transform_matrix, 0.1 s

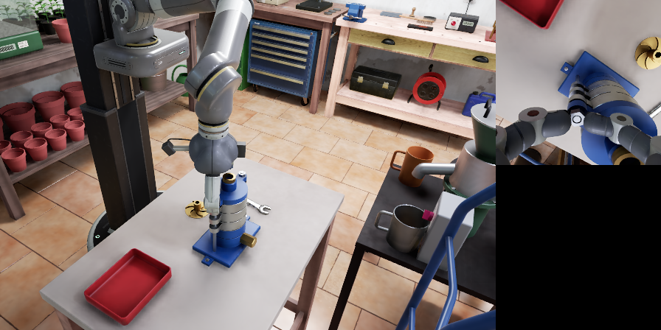R 584 -417 182, 0 0 -100, -44 90 0, 12, tips 0 -19 158, 30 124 157, 0 15 160, -30 122 159. Camera 890 -948 713, -32 75 -58, 90 42 5
matrix: -0.897 -0.442 -0.003 0.584 -0.442 0.897 0.001 -0.417 0.002 0.002 -1.000 0.182; gripper: 0.012; thumb: 0.000 -0.019 0.158; index: 0.030 0.124 0.157; middle: 0.000 0.015 0.160; ring: -0.030 0.122 0.159

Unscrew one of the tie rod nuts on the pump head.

matrix: -0.730 -0.684 -0.003 0.583 -0.684 0.730 0.001 -0.417 0.001 0.002 -1.000 0.182; gripper: 0.011; thumb: 0.000 -0.019 0.157; index: 0.030 0.123 0.158; middle: 0.000 0.013 0.159; ring: -0.030 0.124 0.158
